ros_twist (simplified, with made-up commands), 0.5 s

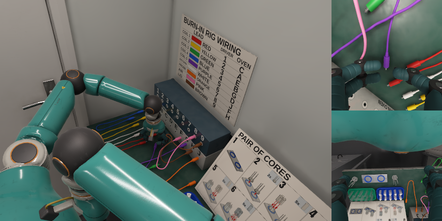R 197 -63 326, 1 0 -100, 0 100 0, 126, tips 0 -75 146, 12 74 147, -12 74 147. L 548 304 46, 12 7 -99, -74 67 -4, 18, tips 0 18 130, 12 -17 131, -12 -17 131. Base. Camera 169 -317 840, 43 63 -64, 85 -52 6

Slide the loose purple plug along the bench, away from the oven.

right_twist: {linear: {x: 0.000, y: 0.000, z: 0.000}, angular: {x: 0.00, y: 0.00, z: 0.00}}
right_gripper: {position: 0.126}
right_thumb: {thumb_x: 0.000, thumb_y: 0.000, thumb_z: 0.000}
right_index: {index_x: 0.000, index_y: 0.000, index_z: 0.000}
right_middle: {middle_x: 0.000, middle_y: 0.000, middle_z: 0.000}
left_twist: {linear: {x: 0.010, y: 0.001, z: -0.070}, angular: {x: -0.09, y: -0.11, z: 0.01}}
left_gripper: {position: 0.017}
left_thumb: {thumb_x: 0.000, thumb_y: 0.000, thumb_z: 0.000}
left_index: {index_x: 0.000, index_y: 0.000, index_z: 0.000}
left_middle: {middle_x: 0.000, middle_y: 0.000, middle_z: 0.000}
cmd_vel: {linear: {x: 0.000, y: 0.000}, angular: {z: 0.000}}
